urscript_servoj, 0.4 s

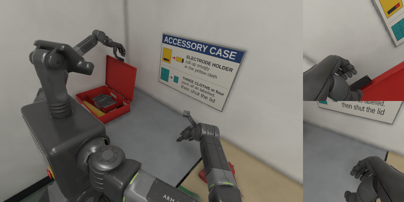R joints 86 79 -81 116 98 -52 40, 428 -251 993, -18 52 -84, 98 12 -14, 40, tips 15 20 124, 21 74 126, 4 74 125, -13 75 122, -28 77 109. L joints 113 58 -82 62 87 -65 1, 623 471 1201, 26 -2 -97, -97 4 -26, 39, tips 15 -20 124, 21 -74 126, 4 -74 125, -12 -75 122, -27 -77 110. Torso joints 278. Base. Camera -89 -469 1559, 64 53 -55, 67 -74 5
servoj([1.5022, 1.3825, -1.4147, 2.0282, 1.7123, -0.9068, 0.7058]) # right
rq_move(149) # right
set_thumb([0.015, 0.020, 0.124]) # right
set_index([0.021, 0.074, 0.126]) # right
set_middle([0.004, 0.074, 0.125]) # right
set_ring([-0.013, 0.075, 0.122]) # right
set_little([-0.028, 0.077, 0.109]) # right
servoj([1.9786, 1.0143, -1.4329, 1.0761, 1.5114, -1.1404, 0.0249]) # left
rq_move(151) # left
set_thumb([0.015, -0.020, 0.124]) # left
set_index([0.021, -0.074, 0.126]) # left
set_middle([0.004, -0.074, 0.125]) # left
set_ring([-0.012, -0.075, 0.122]) # left
set_little([-0.027, -0.077, 0.110]) # left
set_torso([0.278])
set_base([0.000, 0.000, 0.0000])

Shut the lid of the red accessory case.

rq_move(150) # right
set_thumb([0.015, 0.019, 0.124]) # right
set_little([-0.027, 0.076, 0.109]) # right
servoj([1.9556, 1.0308, -1.4319, 1.1022, 1.5087, -1.1195, 0.0355]) # left
rq_move(168) # left
set_thumb([0.015, -0.023, 0.124]) # left
set_index([0.021, -0.071, 0.125]) # left
set_middle([0.004, -0.073, 0.125]) # left
set_ring([-0.012, -0.073, 0.122]) # left
set_little([-0.027, -0.075, 0.110]) # left
set_base([0.000, 0.000, 0.0002])
